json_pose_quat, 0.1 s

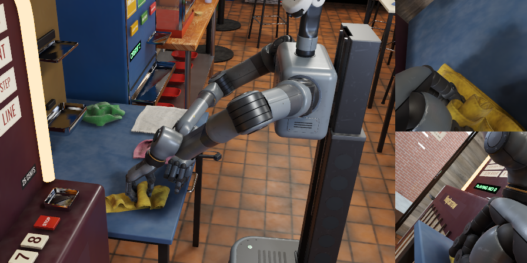R 433 257 803, 23 62 -75, 24 71 66, 0, tips 24 43 81, 23 47 124, 6 44 75, -13 40 67. L 534 276 791, -15 0 -99, -98 -9 15, 14, tips 17 -31 124, 25 -61 125, 6 -61 125, -14 -63 121. Base. Camera 279 1497 1705, 6 -87 -48, -100 -9 3
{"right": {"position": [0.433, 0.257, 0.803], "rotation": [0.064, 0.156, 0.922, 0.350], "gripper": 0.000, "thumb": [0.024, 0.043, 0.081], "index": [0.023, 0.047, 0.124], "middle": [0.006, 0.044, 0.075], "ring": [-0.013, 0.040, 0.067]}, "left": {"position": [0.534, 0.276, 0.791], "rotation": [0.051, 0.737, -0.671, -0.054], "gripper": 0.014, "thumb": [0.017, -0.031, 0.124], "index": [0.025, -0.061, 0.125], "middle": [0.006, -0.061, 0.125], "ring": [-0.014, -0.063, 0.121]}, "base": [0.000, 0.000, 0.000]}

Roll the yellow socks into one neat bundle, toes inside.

{"right": {"thumb": [0.024, 0.044, 0.080], "index": [0.024, 0.046, 0.124], "ring": [-0.013, 0.041, 0.067]}, "left": {"position": [0.535, 0.276, 0.791], "gripper": 0.000, "thumb": [0.017, -0.037, 0.124], "index": [0.024, -0.055, 0.125], "middle": [0.006, -0.055, 0.125], "ring": [-0.014, -0.059, 0.121]}}
